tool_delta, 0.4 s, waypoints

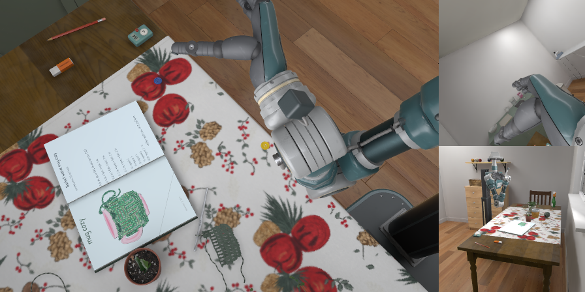R -42 413 364, -90 -1 44, 42 -32 85, 96, tips 15 -12 123, 21 106 124, 4 106 125, -13 107 122, -28 104 102. Camera 1669, -4 92 38, 100 4 0

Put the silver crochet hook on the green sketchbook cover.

R500500500500500500490i496500500m500456485r500458494l502476507
